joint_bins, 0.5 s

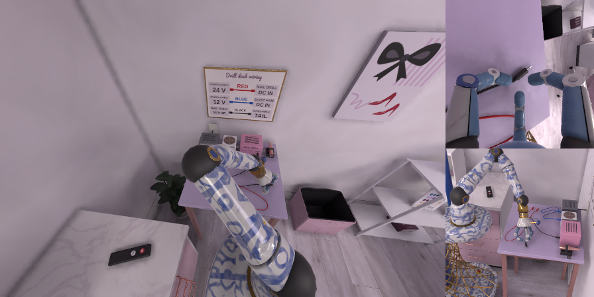R joints -56 55 -59 124 41 22 108, 462 -67 26, 14 -48 -87, -70 -67 26, 29, tips 0 -22 133, 20 11 133, -19 11 133. Torso joints 517. Base. Head 4 46. Camera 21 156 743, 70 4 -72, 6 -100 0

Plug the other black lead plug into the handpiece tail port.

136 130 133 125 130 125 125 39 128 129 127 126 127 126 130 127 126 128 128 128 128 128 128
